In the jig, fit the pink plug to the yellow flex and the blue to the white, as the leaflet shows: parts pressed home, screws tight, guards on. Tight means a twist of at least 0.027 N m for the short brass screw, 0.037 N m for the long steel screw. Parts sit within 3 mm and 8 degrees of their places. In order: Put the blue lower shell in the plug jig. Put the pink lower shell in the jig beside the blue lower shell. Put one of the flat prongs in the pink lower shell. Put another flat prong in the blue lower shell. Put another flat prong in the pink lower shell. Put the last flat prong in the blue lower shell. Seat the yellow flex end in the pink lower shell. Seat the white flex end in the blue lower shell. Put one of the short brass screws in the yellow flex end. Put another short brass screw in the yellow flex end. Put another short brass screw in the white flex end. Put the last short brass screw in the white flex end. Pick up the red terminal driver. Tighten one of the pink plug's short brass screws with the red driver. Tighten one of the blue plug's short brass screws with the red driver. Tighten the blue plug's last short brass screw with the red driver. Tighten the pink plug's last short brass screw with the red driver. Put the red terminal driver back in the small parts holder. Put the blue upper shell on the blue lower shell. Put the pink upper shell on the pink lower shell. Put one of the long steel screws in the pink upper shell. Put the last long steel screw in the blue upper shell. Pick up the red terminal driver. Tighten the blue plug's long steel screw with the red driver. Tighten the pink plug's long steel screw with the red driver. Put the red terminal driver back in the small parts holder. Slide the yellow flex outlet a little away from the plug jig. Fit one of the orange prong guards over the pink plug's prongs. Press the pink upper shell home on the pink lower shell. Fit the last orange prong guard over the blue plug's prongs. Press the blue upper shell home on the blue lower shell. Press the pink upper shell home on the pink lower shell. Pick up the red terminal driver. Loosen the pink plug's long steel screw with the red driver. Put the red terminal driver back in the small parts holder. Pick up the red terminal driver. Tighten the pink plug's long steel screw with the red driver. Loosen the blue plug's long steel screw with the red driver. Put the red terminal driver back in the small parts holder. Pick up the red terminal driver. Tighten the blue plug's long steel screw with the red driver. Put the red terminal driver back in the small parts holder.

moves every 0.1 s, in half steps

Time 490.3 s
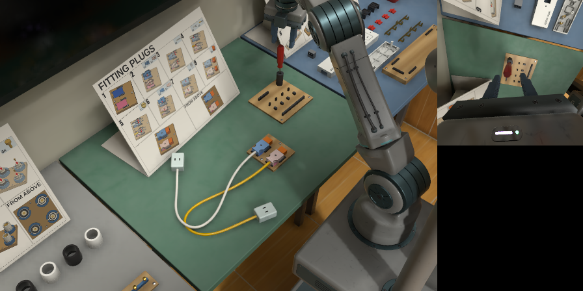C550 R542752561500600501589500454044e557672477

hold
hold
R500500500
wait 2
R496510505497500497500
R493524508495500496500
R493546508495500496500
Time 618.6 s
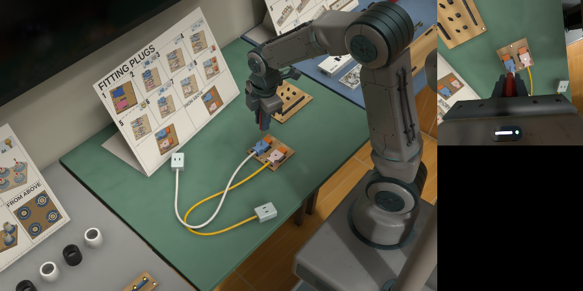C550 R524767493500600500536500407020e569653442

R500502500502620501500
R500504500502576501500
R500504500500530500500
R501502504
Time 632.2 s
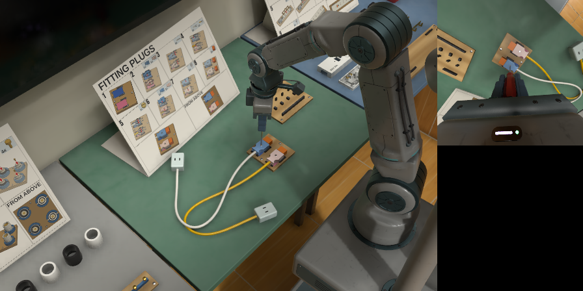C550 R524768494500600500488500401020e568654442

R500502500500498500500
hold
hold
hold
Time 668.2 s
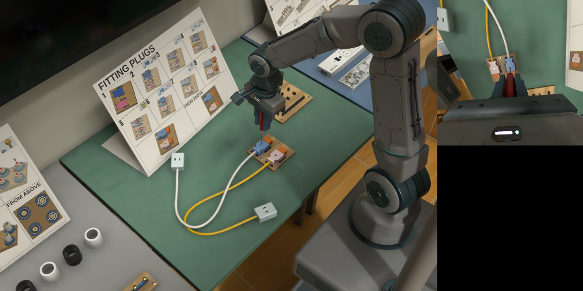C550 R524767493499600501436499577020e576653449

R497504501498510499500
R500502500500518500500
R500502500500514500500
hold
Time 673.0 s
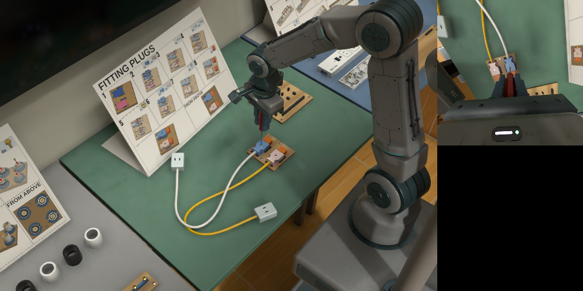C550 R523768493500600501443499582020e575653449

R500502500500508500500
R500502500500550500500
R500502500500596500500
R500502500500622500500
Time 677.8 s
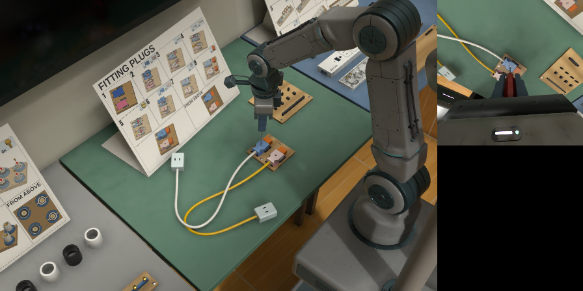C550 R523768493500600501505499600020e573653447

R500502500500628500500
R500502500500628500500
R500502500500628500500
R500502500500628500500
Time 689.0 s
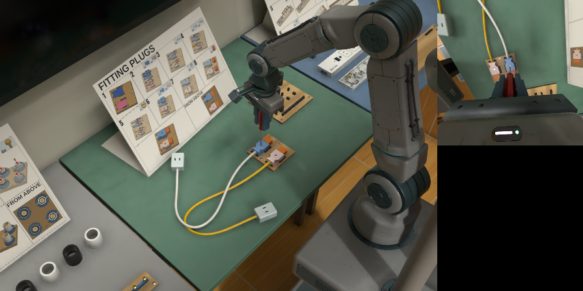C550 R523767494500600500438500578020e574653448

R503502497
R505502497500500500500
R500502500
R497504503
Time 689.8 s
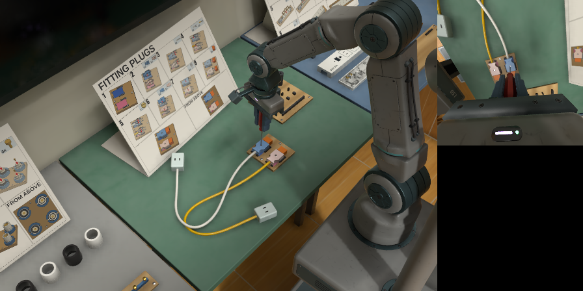C550 R523768493500600500442500582020e574653448

hold
hold
hold
hold
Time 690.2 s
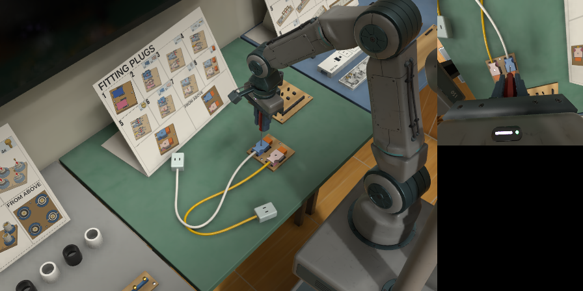C550 R523768493500600501443500582020e574653448

hold
R500502500500550500500
R500502500500600500500
R500502500500626500500
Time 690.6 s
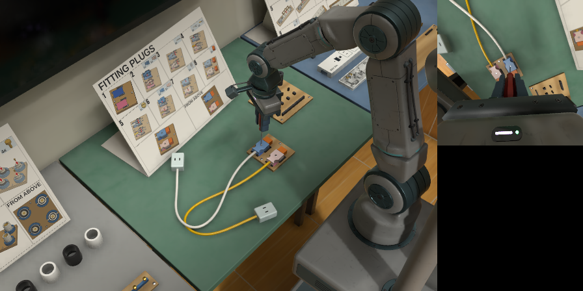C550 R523768493500600500472500596020e574653448

R500502500500628500500
R500502500500628500500
R500502500500628500500
R502502501500628500500
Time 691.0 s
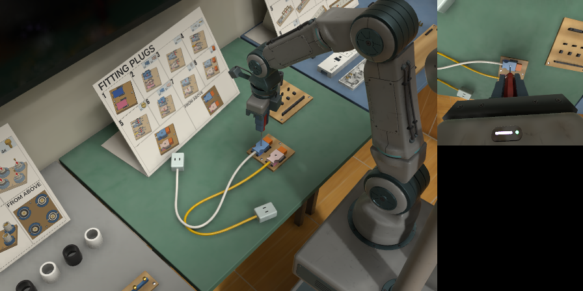C550 R523768494500600501558500582020e572653446

R502502501500628500500
R500502500500628500500
R500502500500628500500
R500502500500628500500
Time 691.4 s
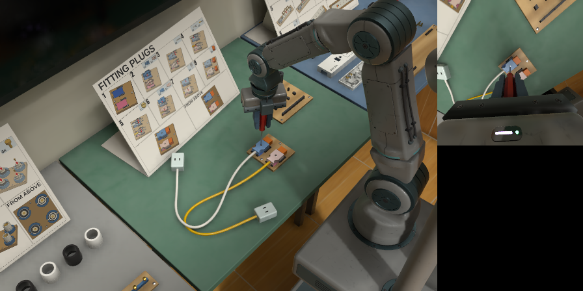C550 R523768494500600501600500506020e570653444

R500502500500628500500
R501502498500628500500
R501502498500618500500
R501498498499568502500
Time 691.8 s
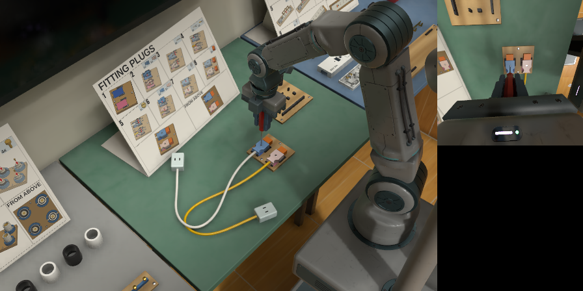C550 R524768494500600501568501427020e569654442

R500494500499508502500
R500492500500444500500
R499494502500398500500
R500498500500378500500
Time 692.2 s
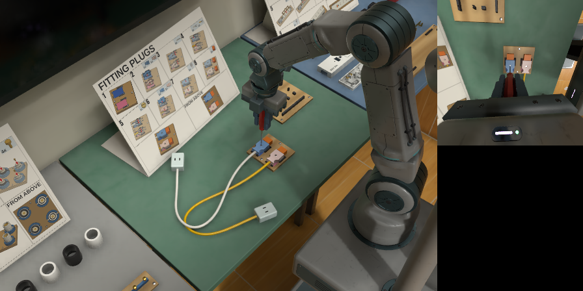C550 R524767493499600500586501448020e570653443

R500500500500374500500
R500500500500374500500
R499500502500374500500
R499500502500374500500
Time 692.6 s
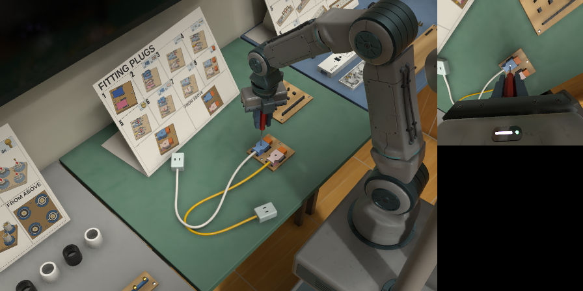C550 R524767494499600500597501524020e572653444

R500500500500374500500
R500500500501374498500
R500500500501374498500
R498500499500374500500
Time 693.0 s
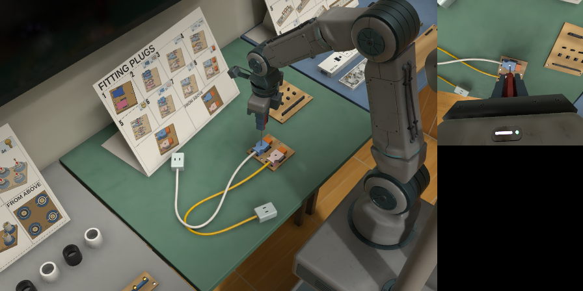C550 R523767494500600501532499595020e573653446

R498500499500374500500
R500502500500372500500
R501502498500382500500
R501504498500424500500
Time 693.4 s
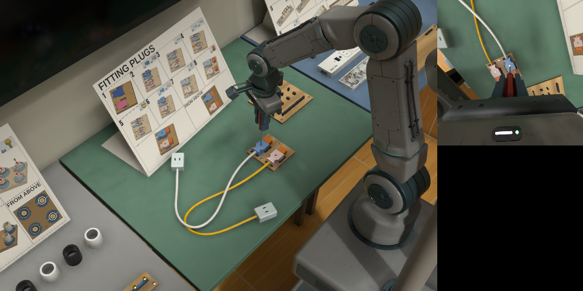C550 R523767494500600501447500585020e574653448

R500504500500468500500
R503502499
R503500497
R501500498
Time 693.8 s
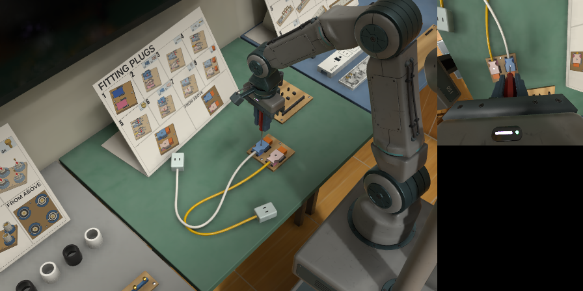C550 R524768493500600501436499577020e575653448

R497502501500502500500
R497502503498510499500
R499502502500518500500
R500502500502514501500
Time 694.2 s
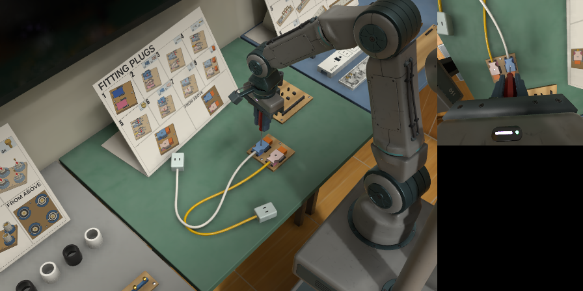C550 R523768493500600500439500579020e574653448

R500502500502506501500
hold
hold
R502502501500550500500
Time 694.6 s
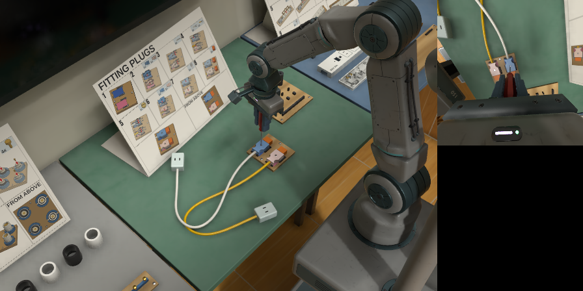C550 R523768493500600501443500582020e574653448

R502502501500600500500
R500502500500626500500
R500502500500626500500
R500502500500628500500
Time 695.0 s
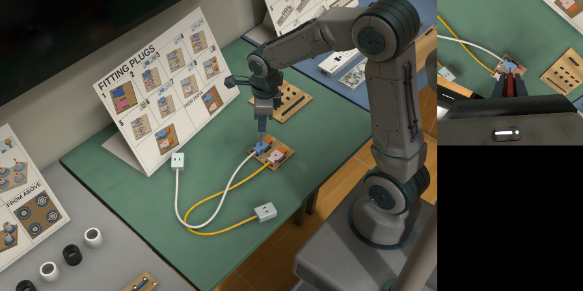C550 R523768493500600501517499599020e573653447

R502502501500628500500
R502502501500628500500
R502502501500626500500
R502502501500626500500
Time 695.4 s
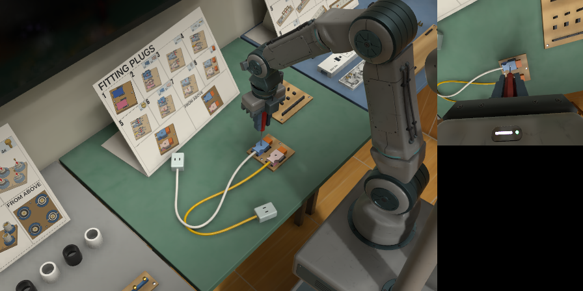C550 R523768494500600501588500548020e571653445

R502502501500626500500
R500502500500628500500
R500502500500628500500
R500502500499626502500
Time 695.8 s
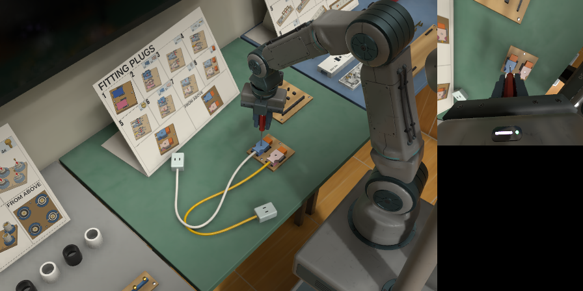C550 R524768494500600501592500461020e569654443

R501502498499618502500
R501502498500576500500
R500502500500532500500
R500502500
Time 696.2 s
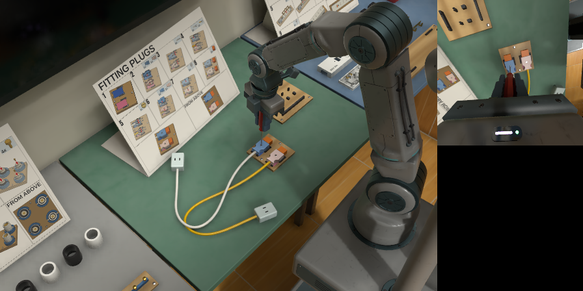C550 R524768494500600501557501418020e569654442

hold
R500502500500504500500
R500502500500528500500
R500502500500554500500
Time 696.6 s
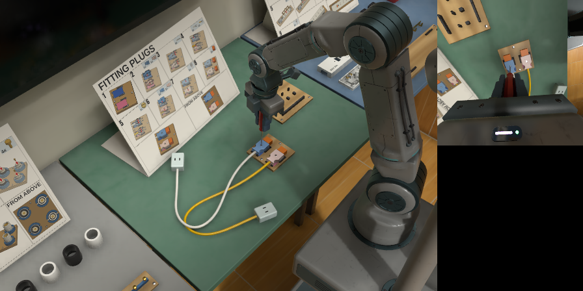C550 R524768494499600501550501414020e568654442

R500502500500570500500
R500502500500570500500
R500502500500546500500
hold
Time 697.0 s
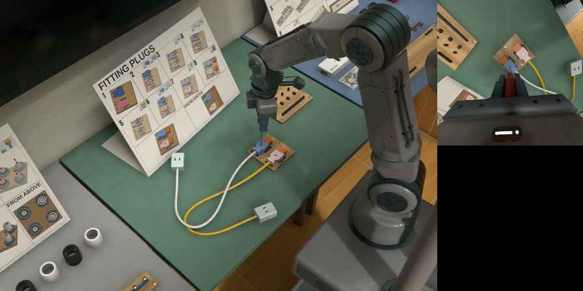C550 R524768494500600501510501400021e567654441

hold
hold
R500502500500490500500
R500500500500480500500
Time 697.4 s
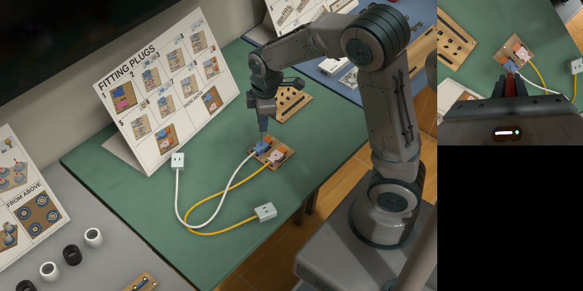C550 R524768494500600501511501401020e567654441

R500494500500482500500
R501488503
R506482519500496500500
R511480542
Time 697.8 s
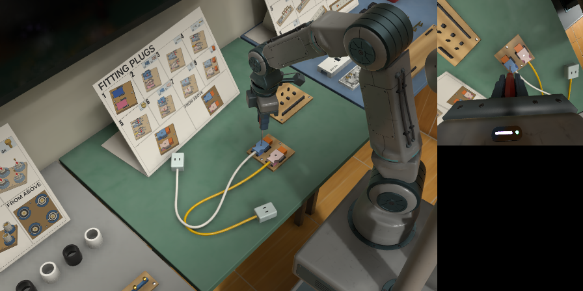C550 R524766495500600501519501402020e569653441

R517480569500496500500
R522482587500494500500
R525486597500492500500
R526488601500492500500
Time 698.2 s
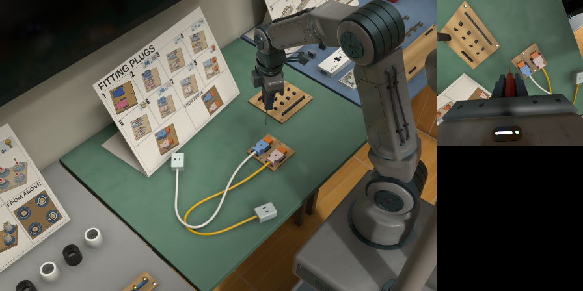C550 R528763508500600501522501403020e566655447

R526488601500494500500
R527488602500494500500
R527488602500494500500
R527488602502492501500
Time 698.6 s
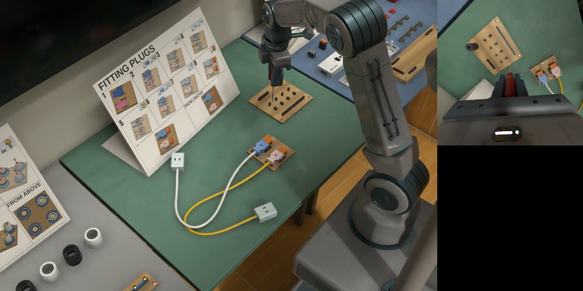C550 R534760532500600500528500404020e562660459

R526488601502492501500
R524490599500494500500
R524492594500494500500
R523496583502494501500
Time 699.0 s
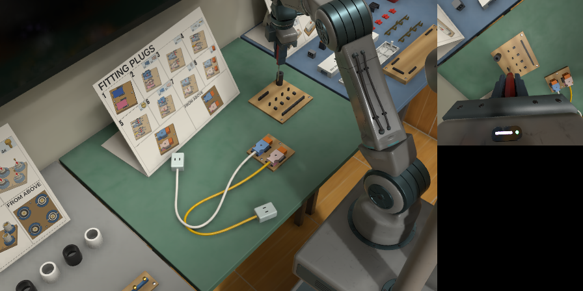C550 R540758552500600500532500405020e560668472

R518498561502496501500
R510502539
R502504520
R500502506
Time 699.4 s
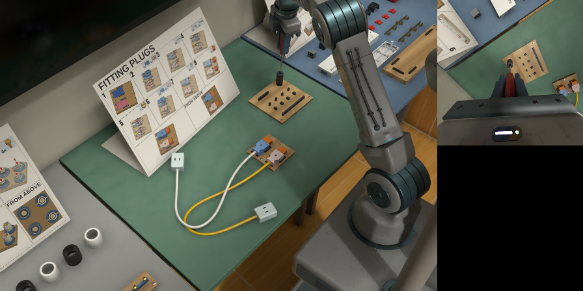C550 R542758561500600501534501406020e559673479

hold
hold
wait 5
R498504499
R499510497
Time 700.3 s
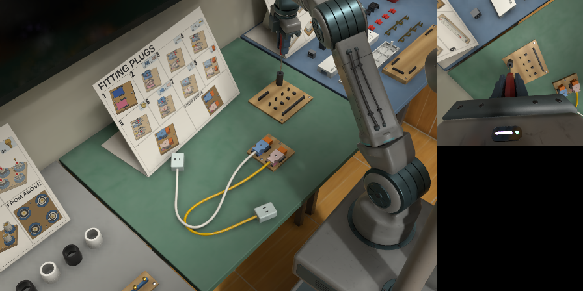C550 R542758561500600501534501406020e559673479

R499514497498498499500
R500512500
R499508502500500500500
hold
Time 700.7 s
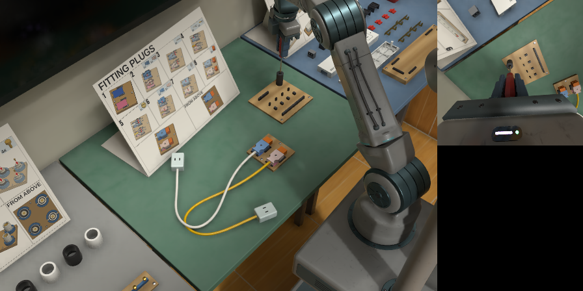C550 R542760561500600500535500406020e559673480

hold
hold
R500512500
R501526498
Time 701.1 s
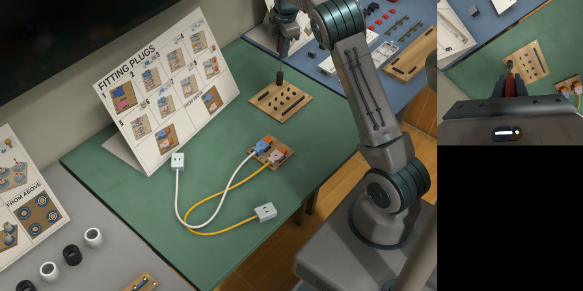C550 R542761561500600501535501406020e559674480

R501540498
R500544500
R502540501
R502530501500500500516
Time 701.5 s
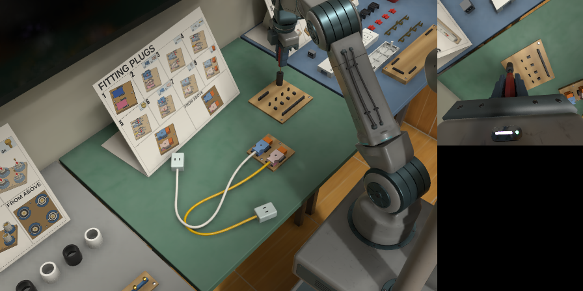C550 R542770561500600500535500406023e557676482

R500516500
hold
hold
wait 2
R500490500
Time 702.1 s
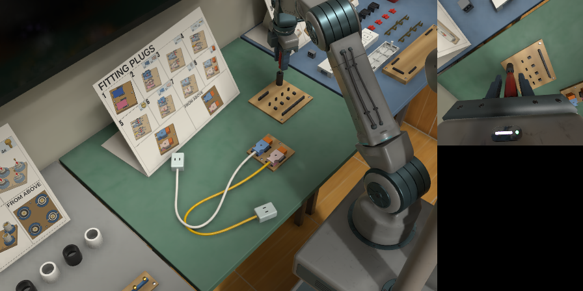C550 R542772561500600501535501406036e557677482

R500476500
R502452501
R502434501
R500422500
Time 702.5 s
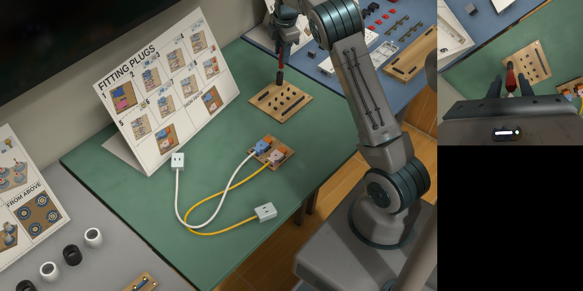C550 R542763561500600501535501406036e559674480

R499420497498500499534
R501430498
R504440495500500500500
R508438484
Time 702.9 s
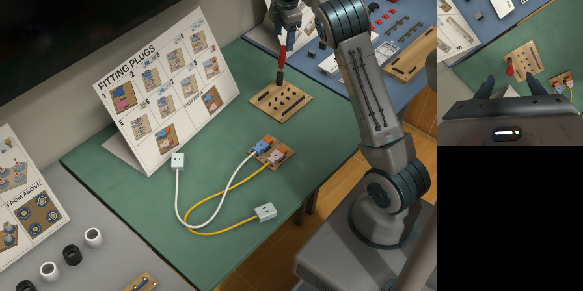C550 R543749561500600500535500406070e561670477

R513430468
R520442452
R526464446
R523484451
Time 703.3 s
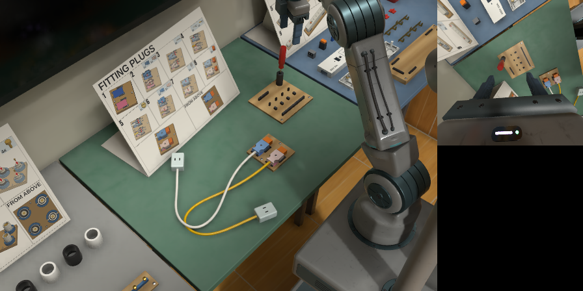C550 R546737552500600501534501406070e566663467

R516494465
R508500482
hold
hold
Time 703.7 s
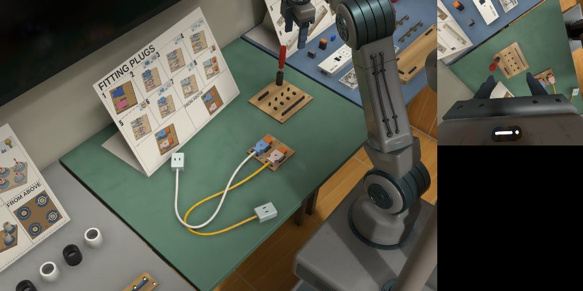C550 R548737547500600500535501406070e568660463

hold
hold
hold
hold
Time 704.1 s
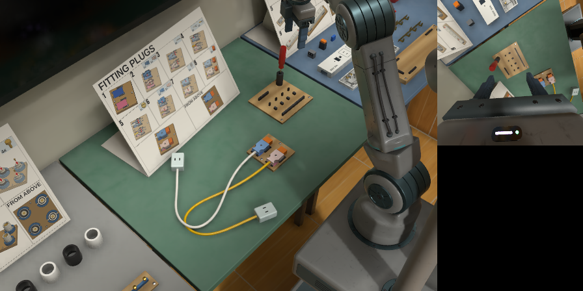C550 R548737547500600500534500406070e568660463

hold
hold
hold
hold
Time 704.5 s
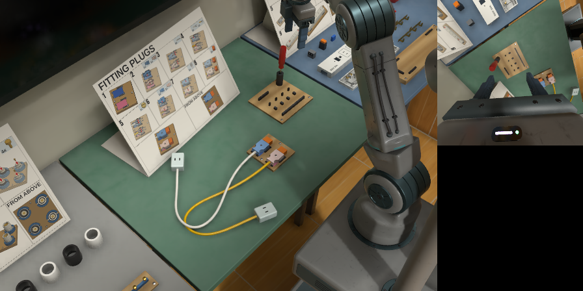C550 R548737547500600500534500406070e568660463

done
